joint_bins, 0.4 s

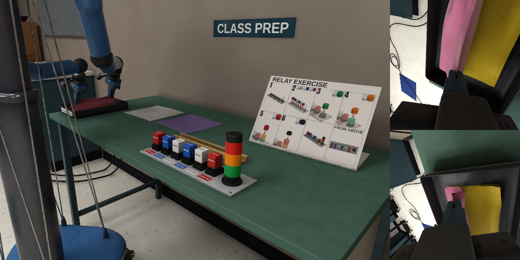R joints -10 22 65 18 -67 46, 623 -57 79, 29 34 -89, -57 -68 -45, 3. L joints -34 5 89 -27 -90 -7, 465 76 79, 29 34 -89, -57 -68 -45, 2. Torso joints 830. Base. Camera -1053 -747 436, 94 10 -31, 10 -99 1

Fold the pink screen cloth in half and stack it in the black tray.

136 117 130 137 136 114 8 113 128 113 122 134 147 8 128 128 128 128
